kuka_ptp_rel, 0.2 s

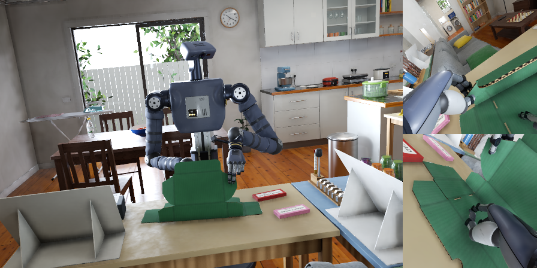R joints -4 12 -42 108 -7 -50 19, 402 16 -3, 17 11 -98, 86 48 20, 0, tips 33 78 94, 29 110 121, 5 41 64, -10 37 59, -22 38 55. L joints 10 30 -31 128 6 -78 47, 475 139 144, 18 -14 -97, -98 -2 -18, 0, tips 18 -52 121, 23 -69 125, 6 -65 126, -10 -43 56, -21 -42 51. Torso joints 751. Base. Camera 1851 112 659, -98 -6 -21, -4 99 -9

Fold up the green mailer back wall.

R: PTP_REL {A1 -0.03, A2 0.01, A3 0.00, A4 0.05, A5 -0.03, A6 -0.01, A7 0.00}
L: PTP_REL {A1 4.80, A2 -1.56, A3 0.74, A4 -3.80, A5 4.48, A6 -2.86, A7 -1.87}
L: GRIP(1.8)
L: SET_thumb({thumb_x -0.1, thumb_y 12.3, thumb_z 5.6})
L: SET_index({index_x 0.3, index_y -4.2, index_z 0.5})
L: SET_middle({middle_x 0.2, middle_y -10.5, middle_z 3.0})
